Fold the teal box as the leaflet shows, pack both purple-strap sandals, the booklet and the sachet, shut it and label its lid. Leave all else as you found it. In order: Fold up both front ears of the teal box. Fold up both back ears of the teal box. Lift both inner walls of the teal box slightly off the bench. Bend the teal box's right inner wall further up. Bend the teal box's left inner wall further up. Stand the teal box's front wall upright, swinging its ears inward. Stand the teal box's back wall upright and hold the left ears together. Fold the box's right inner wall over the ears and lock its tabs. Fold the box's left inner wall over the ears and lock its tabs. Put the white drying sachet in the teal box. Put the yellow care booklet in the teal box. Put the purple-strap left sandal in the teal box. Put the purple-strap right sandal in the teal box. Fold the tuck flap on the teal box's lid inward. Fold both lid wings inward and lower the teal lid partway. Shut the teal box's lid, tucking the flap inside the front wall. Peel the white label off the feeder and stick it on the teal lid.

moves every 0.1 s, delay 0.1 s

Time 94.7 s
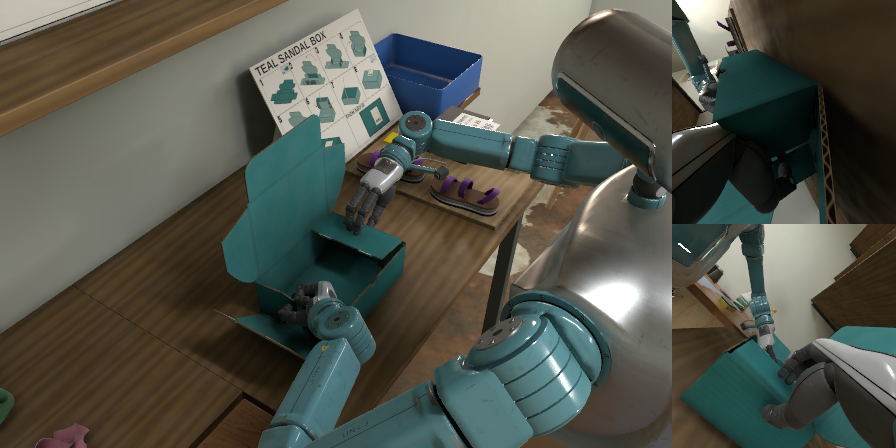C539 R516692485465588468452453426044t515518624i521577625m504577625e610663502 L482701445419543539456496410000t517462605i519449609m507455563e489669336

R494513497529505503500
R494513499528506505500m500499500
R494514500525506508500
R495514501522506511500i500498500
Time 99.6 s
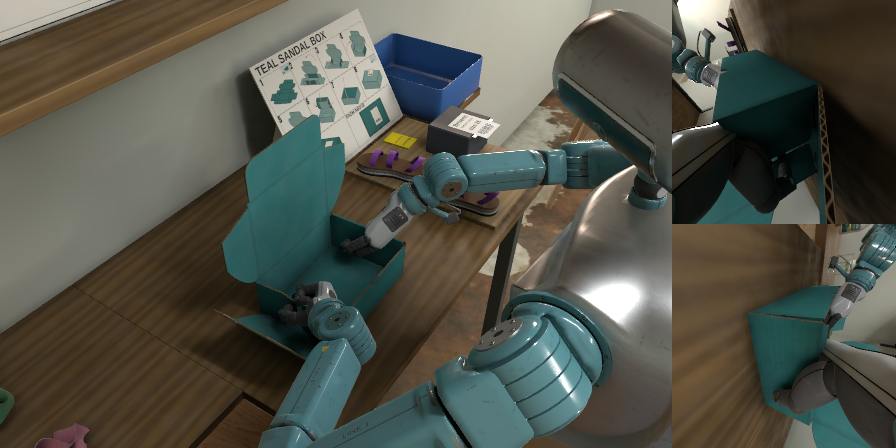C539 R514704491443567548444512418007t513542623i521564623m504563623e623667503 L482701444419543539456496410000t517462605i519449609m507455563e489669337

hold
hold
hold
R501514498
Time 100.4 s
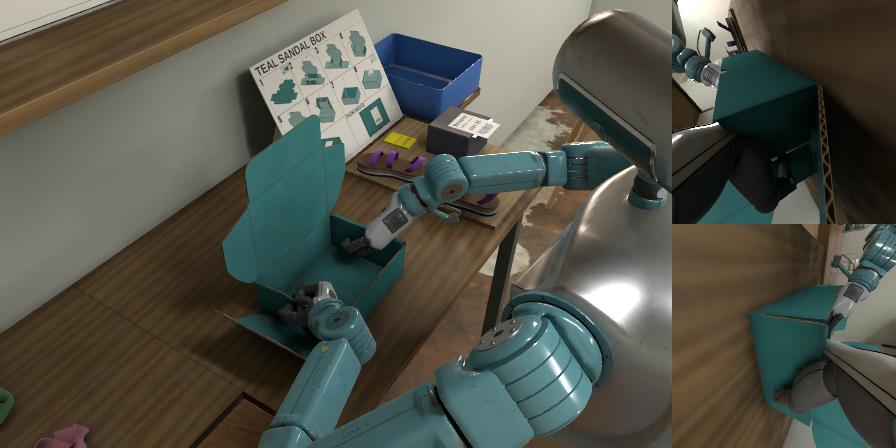C539 R514704491444566550444514418008t513542623i521565624m504563624e622668503 L482701444419543539456496410000t517462605i519449609m507455563e489669337

R502514499505498501500t503507498i500502501
R502513499505498501500t503506498
Ri500501500m500501501 Lt502480486i504519484
R501513500504498503500t503507498m500500501
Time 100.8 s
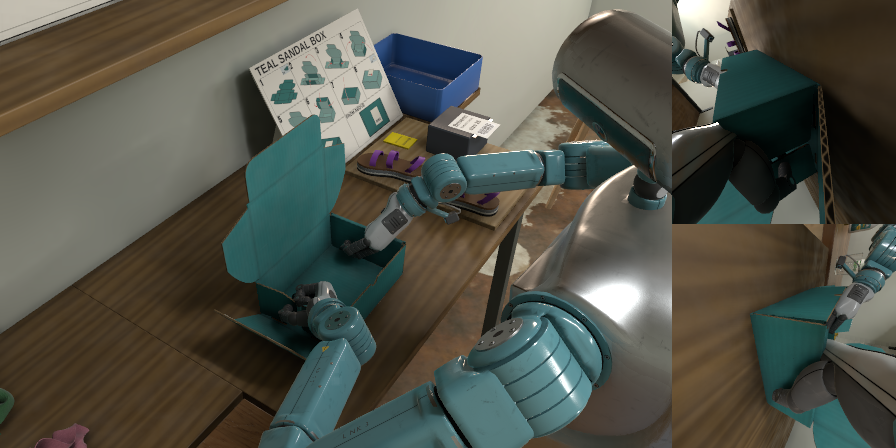C539 R514704491445566551445518418009t514542623i521567625m504565624e621667503 L482701444419543539456496410000t517462605i519449609m507455563e489669336

hold
Rt502507498
Rt502507498
hold
hold
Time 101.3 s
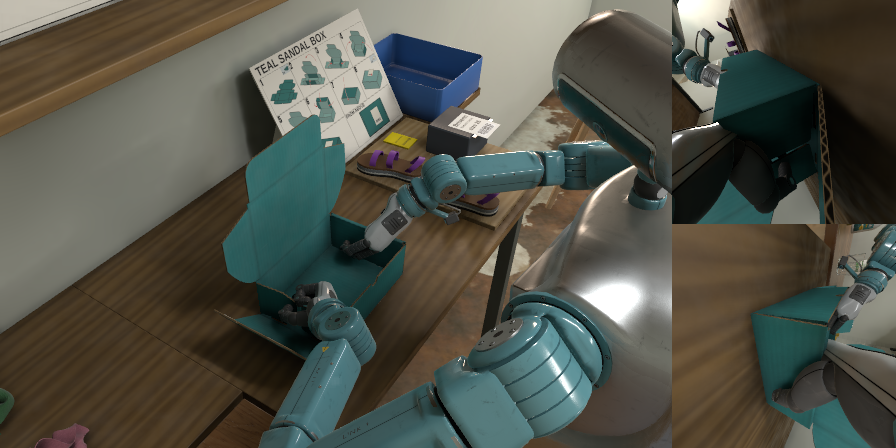C539 R514704491445565552445519419010t514541624i521567625m504565625e621668502 L482701444419543539456496410000t517462605i519449609m507455563e489669336

hold
hold
hold
hold
hold
hold
hold
hold
hold
hold
hold
hold
Rt502507498
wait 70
R502508501 Lt501487492i502512492
R502505501 L498505500t500498499i500502499
R501504501i500499500m500499500 L498504500t500501500i500499500
L499503499t500502500i500498500
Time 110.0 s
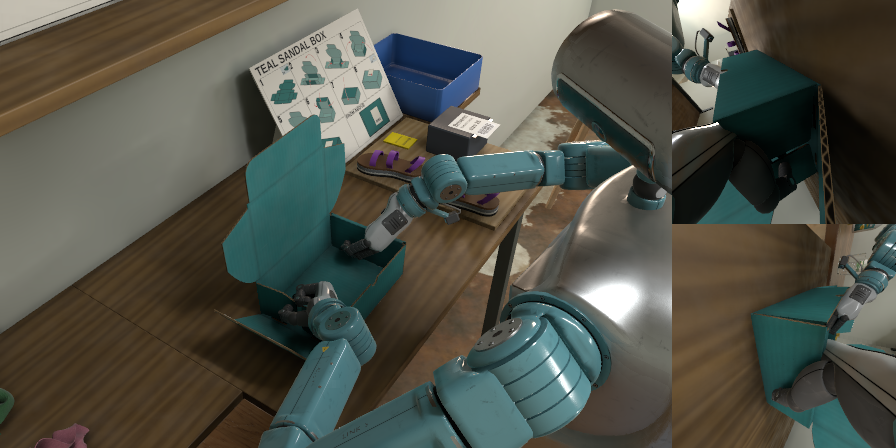C539 R514704491445565553445519419009t514542624i521567625m504564625e622668503 L482701444419543538456496410000t516463605i519448609m507455563e489669336

L499501499t500502500i500497500
L500499499t500503500i500497500
L501498499t500508500i499491500m500501503
Rt501507498i500499500 L502496499t500514500i498487499m500501507
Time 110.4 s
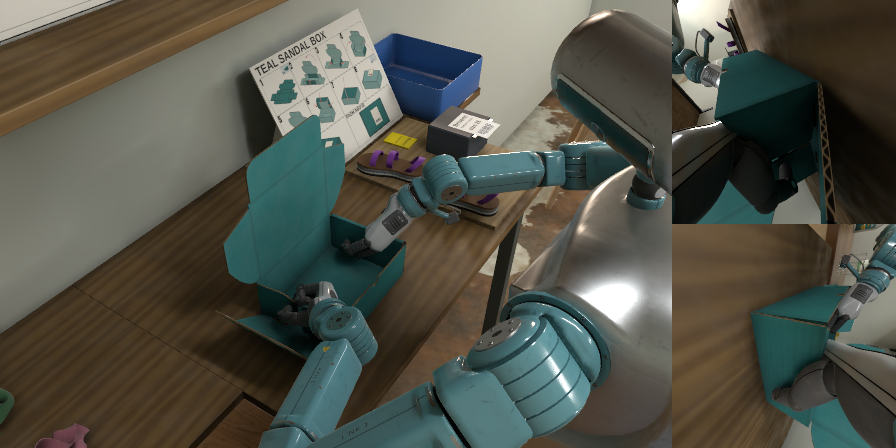C539 R514704491444564553445519419008t515542624i521567625m504564625e622668503 L483701444418542538456496410002t516467605i519444609m507456563e489669336

Rm500499500 L505491498t500516501i498487499m500501508
L508485497500500499500t500514502
Rm500498499 L509478494498500495500t500504501m499500505
Ri500498499 L508473491496501489500t500496500
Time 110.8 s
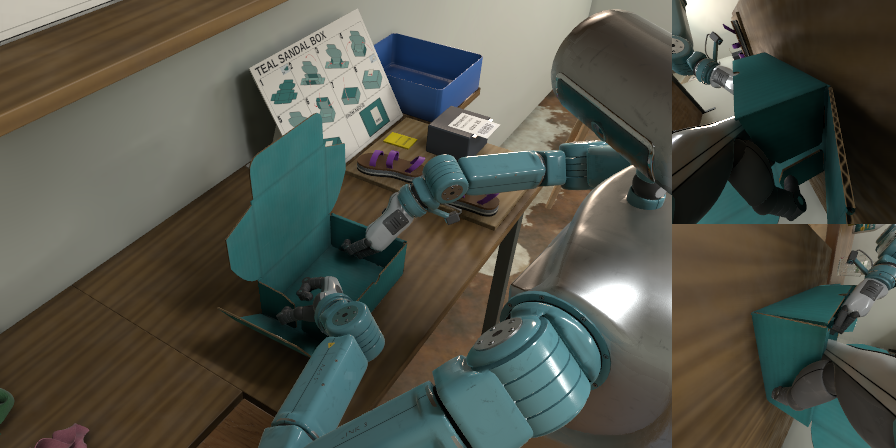C539 R515704491444564552445519418007t515543624i521566625m504564625e622668503 L486694442419545538456496410024t517483607i517431608m507457572e488666335

L501472490493503481500t501493500e482460494
L495475489490504474500
Ri500499500 L491476489488503470500m500500501
L490476490489503470500t500498500
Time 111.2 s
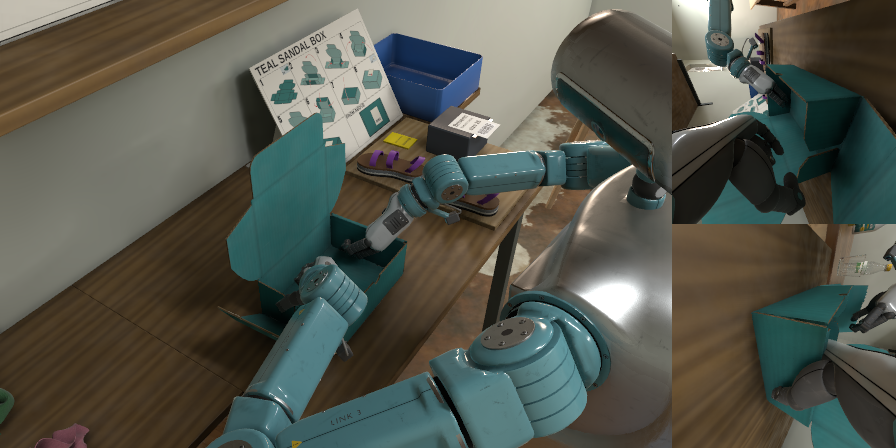C539 R515704491444564552445519418007t515543624i521566624m504564624e622667503 L485685437441574533451500413018t517477607i517431608m506457574e481649332

L490476491489503470500
L489477491489503469500
L489476491489503468500
L488476491488504467500
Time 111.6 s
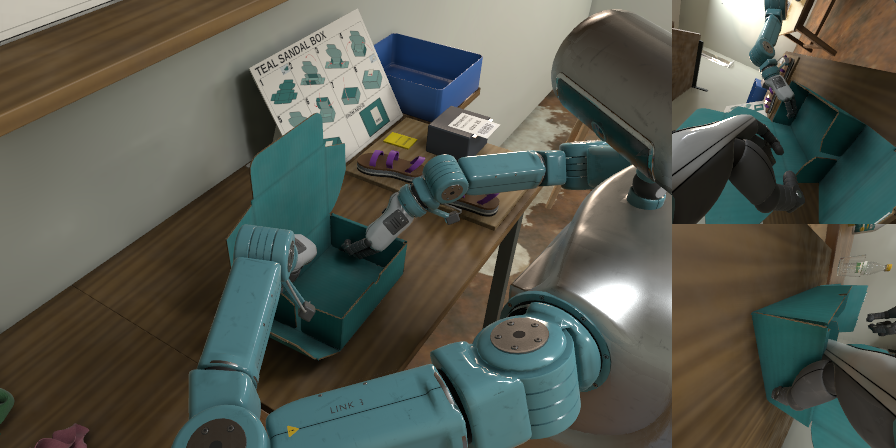C539 R515704491444564552445519418007t515543624i521566624m504564624e622667503 L483675432480596521449508414016t517475607i517431608m506457574e479639332

L490479492490504471500
L495488496495502483500
hold
hold
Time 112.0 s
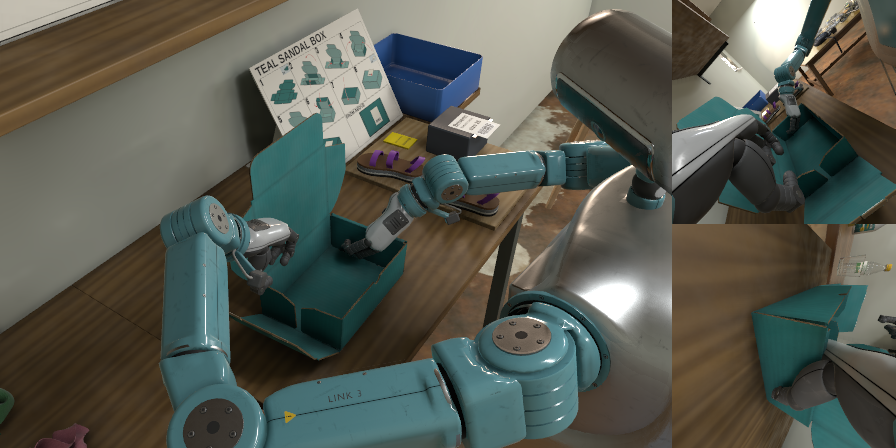C539 R515704491444564552445519418007t515543624i521566624m504564624e622667503 L481670429507599512449514415016t517475607i517431608m506457574e478638337

hold
hold
Rt500506498
hold
L500501501
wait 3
Lt500501500i500499501
Lt500504506i499494508m500500508
Lt501516515i500481516m499491529
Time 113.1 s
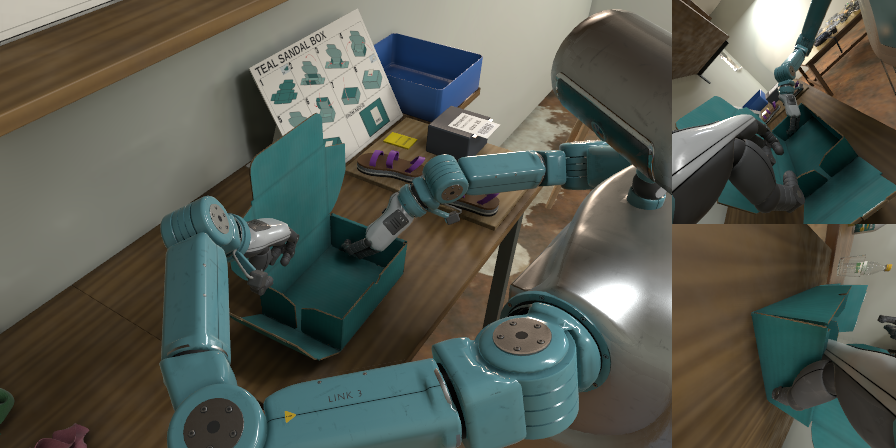C539 R515704491444564552445519418007t515543624i521566624m504564624e622667503 L482670430507599512449514415017t517476607i517430609m506457575e478639337

Rt501506498 Lt501527517i501470515m498463547
Lt499530510i503474508m498440541
Lt498521503i504486502m499445522
Lt498510499i504493499m500472504
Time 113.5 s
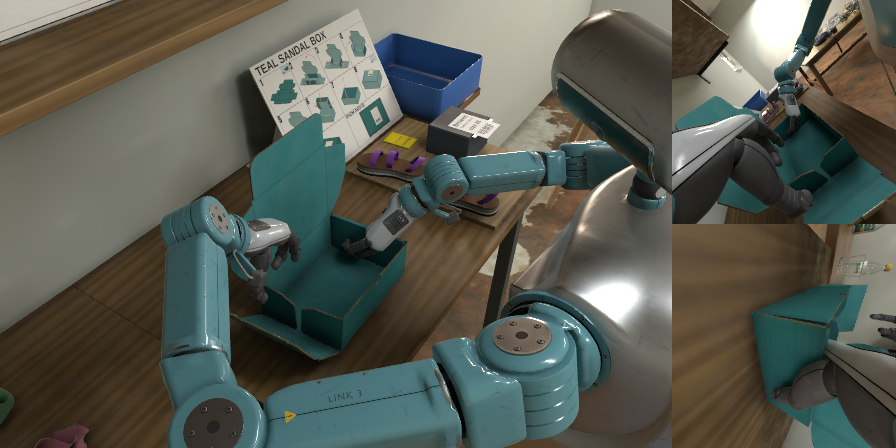C539 R515704491444564552445519418007t515543624i521566624m504564624e622667503 L481670430507599512449514415083t517504624i518399625m504414625e478639337

Lt498505499m500489499
hold
hold
L496500493t500493501i500505501m500506500
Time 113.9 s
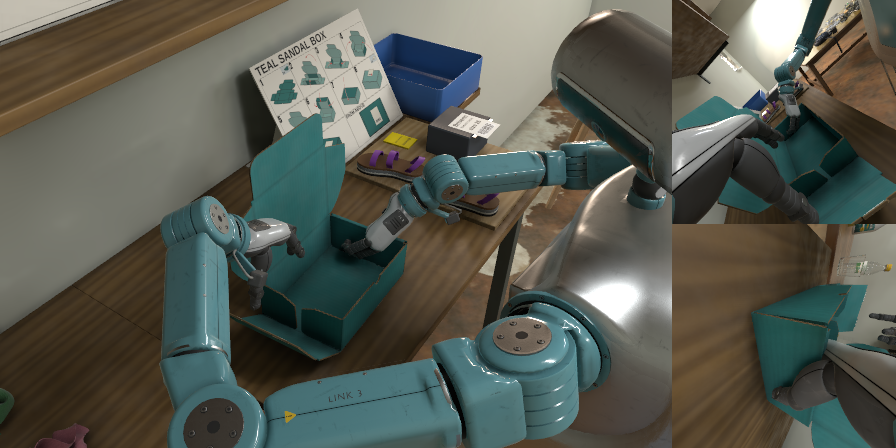C539 R515704491444564552445519418007t515543624i521566624m504564624e622667503 L481670430507599512449514415096t515512623i521394624m504395625e478639337

L492500486501500499500t500488501i500511501m500512500
L489501479502500498500t500488501i500512501m500512500
L486501474503499498500t500488500i500512500m500512500
L485501472503499499500t500488500i500512500m500512500
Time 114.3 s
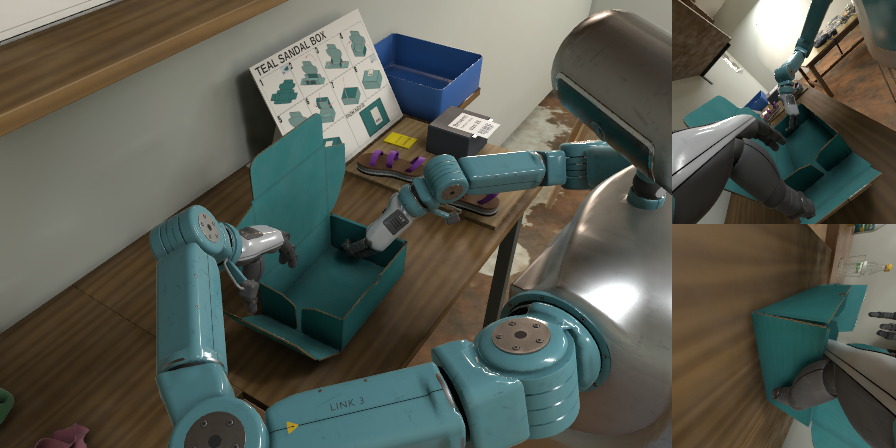C539 R515704491444564552445519418007t515543624i521566624m504564624e622667503 L478670423509599514450517415079t515500624i521406626m504406625e480639329

L485501472503500499500t500488500i500511500m500512500
Rm500499500 L485501473503500498500t500488500i500512500m500512500
L486503473503499498500t500495500i500502500m500501500
L487507476503499498500t501483498i499510499m500505499
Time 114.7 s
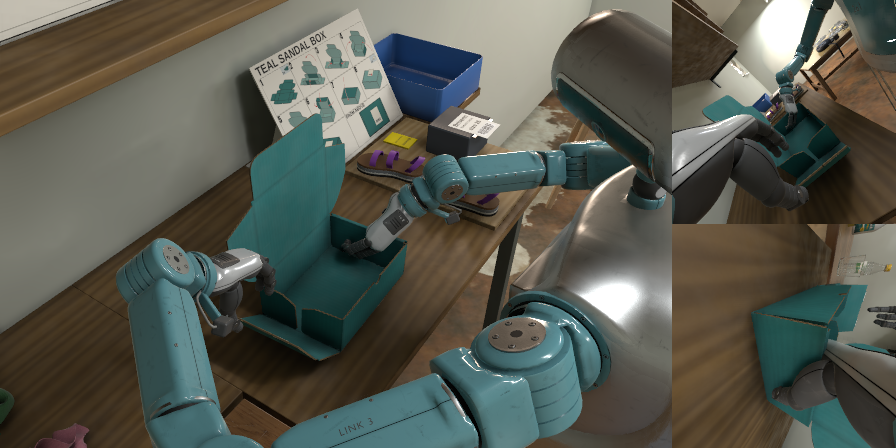C539 R515704491444564552445519418007t515543624i521566624m504564625e622667503 L472670411511597520451522416051t515486625i521420626m504420625e483638319

Rm500498500 L488513480504500497500t500499500i500503500m500503500
L491519487505500497500t500494499i500507499
L495522492505500497500t500505500i500499500e504502493
L498522497504500497500t500503500i500499500
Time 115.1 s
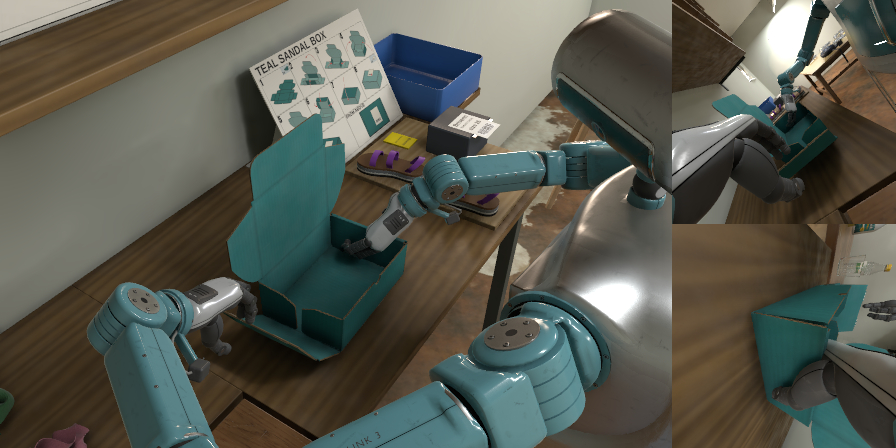C539 R515704491444564552445519418007t515543624i521566624m504564625e622667503 L468676404514595526453530417040t515479624i521426625m504423625e486639314

L499521500504500497500
L501521501505500497500
L501519502505500497500
L501519503504500498500
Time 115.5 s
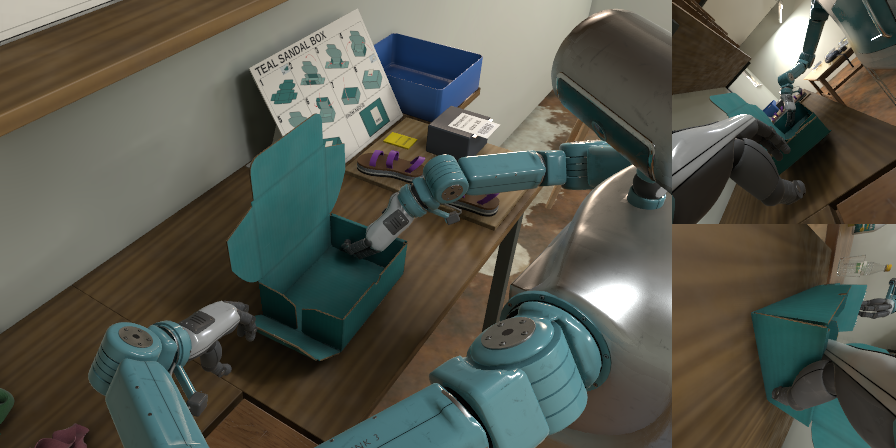C539 R515704491444564552445519418007t515543624i521566624m504564625e622667503 L468685403519593533454538420044t515482624i521424625m504423625e486642314

L501518503504500498500
L501511502
L500504501501500499500
hold
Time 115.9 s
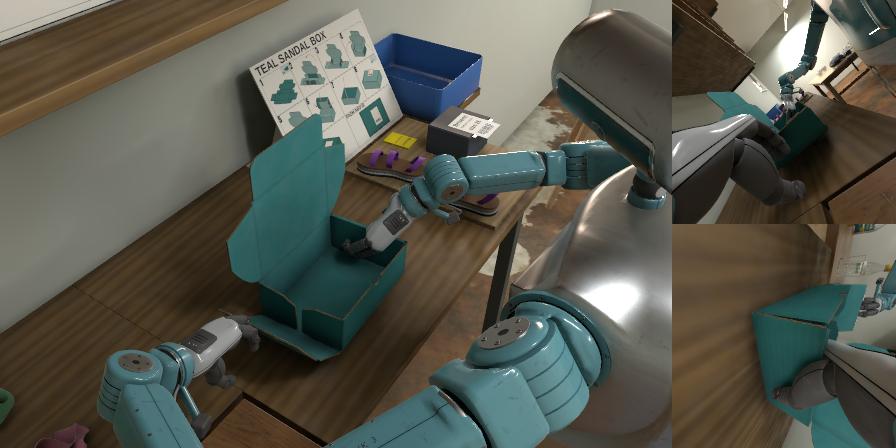C539 R515704491444564552445519418007t515543624i521566624m504564625e622667503 L468691404521591537455543421044t515483624i521424625m504424625e487645315

hold
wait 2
Rm500498499 L500499500
hold
hold
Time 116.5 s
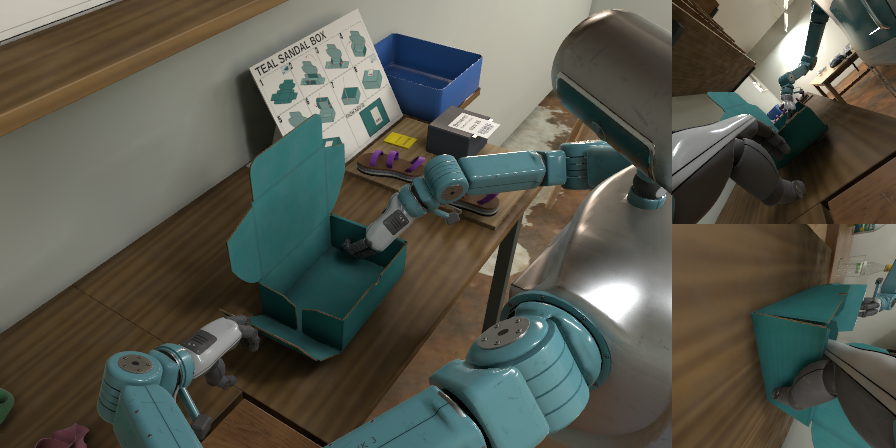C539 R515704491444564552445519418007t515543624i521566624m504564625e622667503 L468691404521590537455543421044t515483624i521424625m504424625e487645315

hold
L505500507500499500500
L511500515499499501500
L516500523494500503500
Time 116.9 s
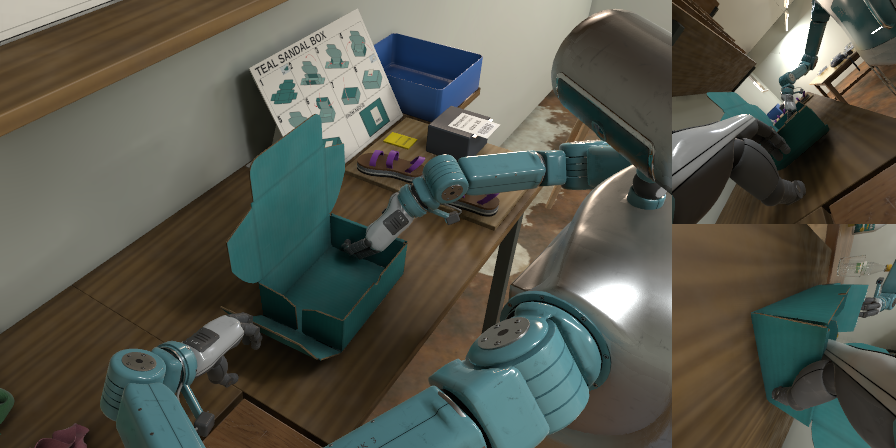C539 R515704491444564552445519418007t515543624i521566624m504564625e622667503 L470691407521591537456542421044t515483624i521424625m504424625e487645315

L517497528490500505500
L515495526497500502500
L513495522507500497500
L512497520512500493500
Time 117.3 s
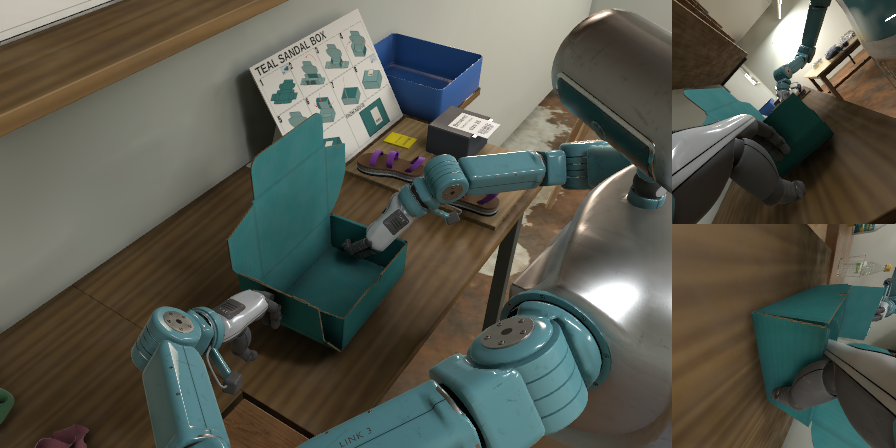C539 R515704491444564552445519418007t515543624i521566624m504564625e622667503 L477689417519592534455539420044t515483624i521424625m504424625e485647320

L512497521514500492500e501512506
L513499522515500492500
L513500523514500492500m501499500
R500505499 L513502523513499493500
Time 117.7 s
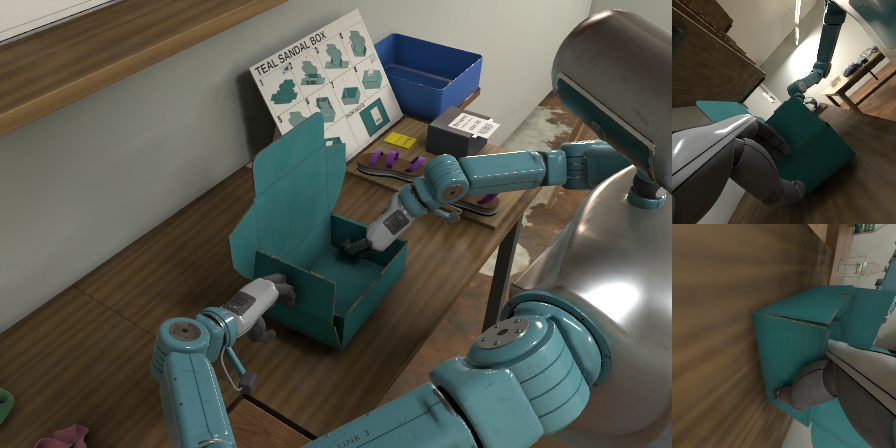C539 R515704491444564552446519418007t515543624i521566624m504564625e622667503 L483688427529581551460559430043t515483624i521424625m504424625e485653324

L513502523511499494500e506525513
L512503521e506522513
L511503519500500500500m499500500e503515513
L509504518495500503500i500497501
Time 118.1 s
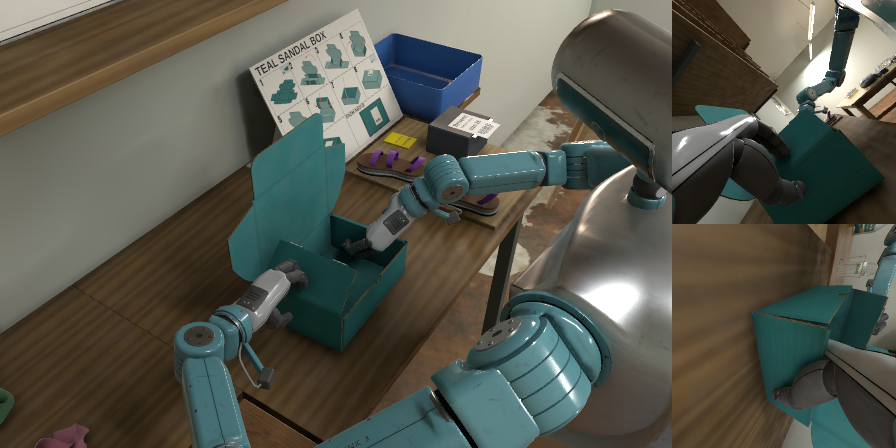C539 R515704491444564552445519418007t515543624i521566624m504564625e622667503 L488688436533574559464568435043t515483624i521426625m505423625e487662329

L506505516492500506500i500496501
L503507513489500512500
L503509509487499520500i500499500
L502510507487497525500i500501500
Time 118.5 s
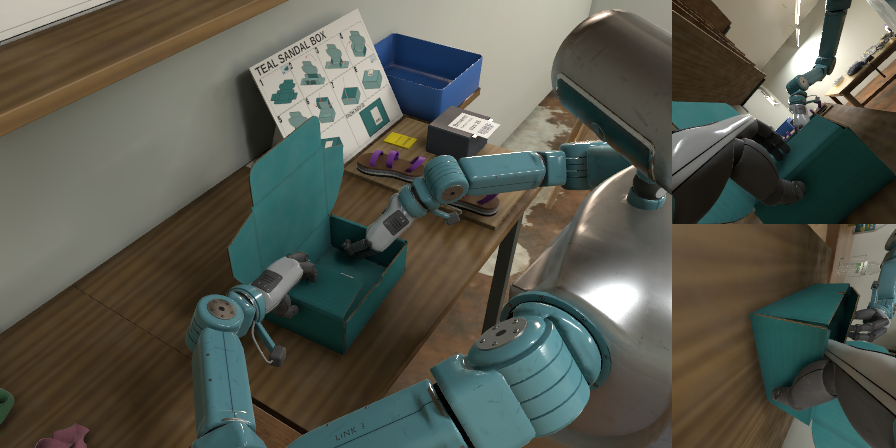C539 R515704491444564552445519418007t515543624i521566624m504564625e622668503 L490691441518586547454550427045t515483624i521422626m504424625e484657333

L501511507489496527500m500500501
L500512507491495527500
L499513506493494527500i500502499
L497514506496493526500t500498501
